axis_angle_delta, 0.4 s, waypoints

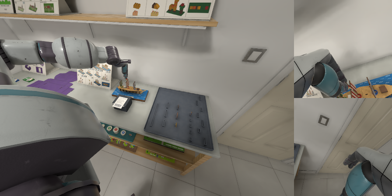R 648 -246 496, 0 0 -100, 100 0 0, 119, tips 21 -14 152, 30 130 154, 6 130 155. L 532 712 203, 6 3 -100, -69 -72 -7, 0, tips 21 -47 154, 25 -66 155, 9 -55 81. Base. Head 48 44. Camera 174 61 640, 49 53 -69, 74 -68 0

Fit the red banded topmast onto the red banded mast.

right position: 0.0 0.0 0.0
left position: 0.1 0.2 -0.4; rotation: -0.36 0.52 -0.77 0.3; thumb: 0.1 -0.7 -0.2; index: 0.1 0.7 -0.2; middle: 0.0 0.0 0.0
base: 0.0 0.0 0.0
